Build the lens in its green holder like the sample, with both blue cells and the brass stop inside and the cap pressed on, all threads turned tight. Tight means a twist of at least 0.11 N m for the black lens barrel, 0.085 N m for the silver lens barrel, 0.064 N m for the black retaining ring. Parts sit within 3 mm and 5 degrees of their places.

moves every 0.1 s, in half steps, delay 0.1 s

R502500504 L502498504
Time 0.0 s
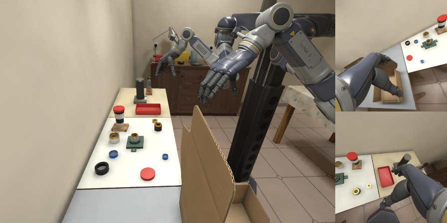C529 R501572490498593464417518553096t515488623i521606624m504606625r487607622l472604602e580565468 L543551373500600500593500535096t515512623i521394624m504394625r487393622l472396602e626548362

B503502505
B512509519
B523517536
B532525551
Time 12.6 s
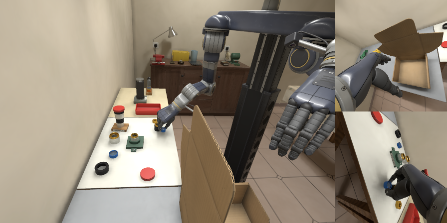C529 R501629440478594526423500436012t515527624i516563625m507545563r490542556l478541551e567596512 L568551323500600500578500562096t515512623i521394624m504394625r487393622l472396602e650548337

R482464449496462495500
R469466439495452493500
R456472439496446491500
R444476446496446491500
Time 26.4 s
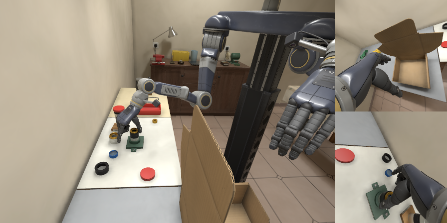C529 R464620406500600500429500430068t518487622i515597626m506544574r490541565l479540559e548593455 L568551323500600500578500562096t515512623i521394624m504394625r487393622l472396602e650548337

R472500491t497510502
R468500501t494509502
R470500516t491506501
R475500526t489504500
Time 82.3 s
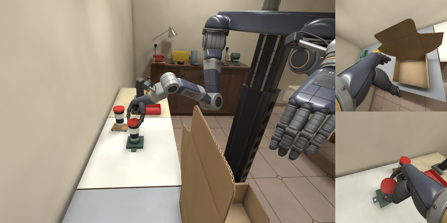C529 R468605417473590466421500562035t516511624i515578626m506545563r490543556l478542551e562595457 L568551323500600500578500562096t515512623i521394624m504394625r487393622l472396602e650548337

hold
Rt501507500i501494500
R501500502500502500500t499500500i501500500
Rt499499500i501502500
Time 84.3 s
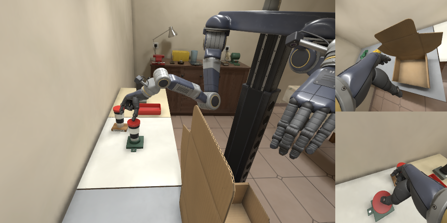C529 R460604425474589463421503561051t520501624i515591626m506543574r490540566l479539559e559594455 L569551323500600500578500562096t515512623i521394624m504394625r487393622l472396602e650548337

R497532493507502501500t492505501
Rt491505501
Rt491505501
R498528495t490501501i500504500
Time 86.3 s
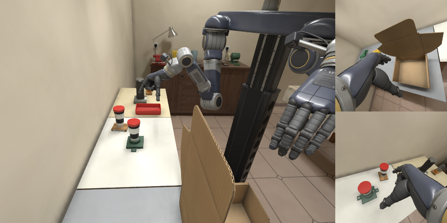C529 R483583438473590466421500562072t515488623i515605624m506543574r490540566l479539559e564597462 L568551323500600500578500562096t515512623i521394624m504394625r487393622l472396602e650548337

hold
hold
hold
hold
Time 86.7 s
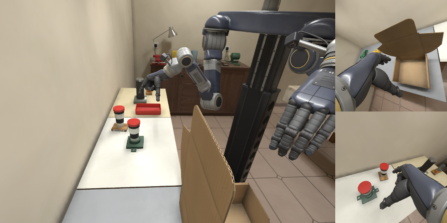C529 R483583438473590466421500562072t515488623i515605624m506543574r490540566l479539559e564597462 L568551323500600500578500562096t515512623i521394624m504394625r487393622l472396602e650548337

hold
hold
hold
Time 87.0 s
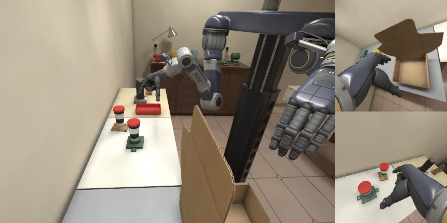C529 R483583438473590466421500562072t515488623i515605624m506543574r490540566l479539559e564597462 L568551323500600500578500562096t515512623i521394624m504394625r487393622l472396602e650548337

hold
hold
hold
hold
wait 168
done
